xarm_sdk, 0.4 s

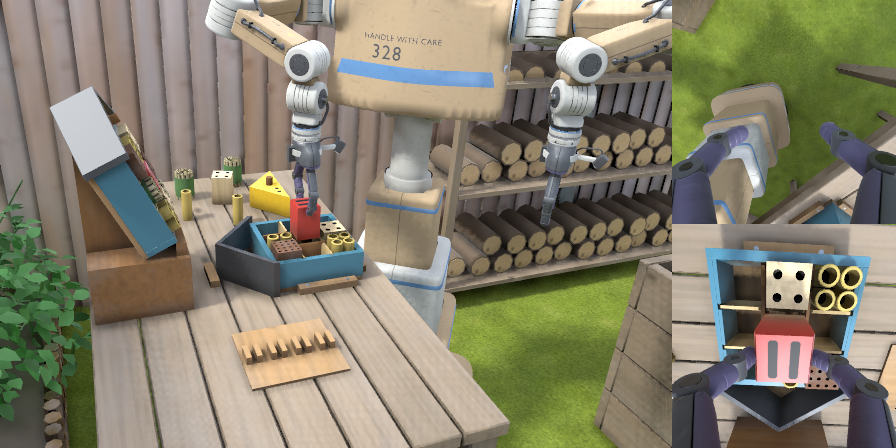R 357 -170 151, -1 0 -100, 80 60 -1, 46, tips 0 -32 146, 0 31 146. L 299 332 189, 0 -1 -100, 99 -15 0, 68, tips 0 42 146, 0 -42 146. Base. Camera 1557 205 715, -87 -22 -44, -26 96 4
right.set_servo_cartesian([357.1, -169.7, 150.8, -179.5, -0.3, 126.6])
right.set_gripper_position(312)
right.move_thumb(0.0, -32.2, 145.8)
right.move_index(0.0, 30.6, 146.2)
left.set_servo_cartesian([298.9, 331.7, 189.3, -179.8, 0.4, 81.5])
left.set_gripper_position(459)
left.move_thumb(0.0, 42.4, 145.7)
left.move_index(0.0, -42.3, 146.3)
base.move(0.0, 0.0, 0.0)

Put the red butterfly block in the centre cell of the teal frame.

right.set_servo_cartesian([356.8, -169.4, 115.0, -179.7, -0.3, 126.6])
right.set_gripper_position(211)
right.move_thumb(0.0, -16.6, 141.9)
right.move_index(0.0, 8.7, 140.3)
left.set_servo_cartesian([298.9, 331.9, 189.5, -179.8, 0.5, 81.5])
left.move_thumb(0.0, 42.7, 145.7)
